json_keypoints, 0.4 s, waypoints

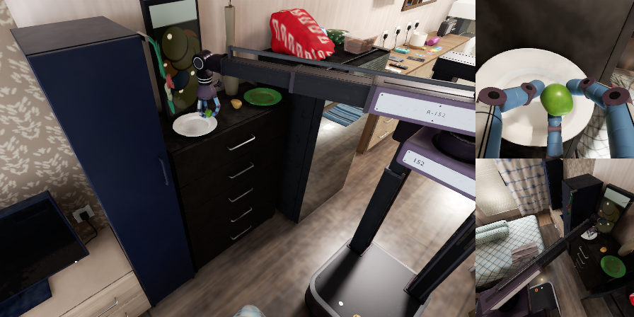R 399 -870 1092, 0 0 -100, 31 95 0, 30, tips 0 -22 146, 21 12 146, -21 12 146. Camera 980 62 1719, -49 -60 -64, -77 63 -1
{"arm": {"points": [399.1, -870.0, 1211.9, 390.7, -894.1, 1091.9, 406.4, -846.2, 1091.8], "thumb": [0.0, -22.1, 146.2], "index": [20.6, 12.0, 146.0], "middle": [-20.5, 11.7, 146.1]}}

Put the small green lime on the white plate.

{"arm": {"points": [458.5, -893.6, 1211.6, 452.8, -910.9, 1091.7, 463.8, -877.0, 1091.6], "thumb": [0.0, -11.0, 141.9], "index": [5.9, 3.3, 138.8], "middle": [-5.7, 3.4, 139.0]}}
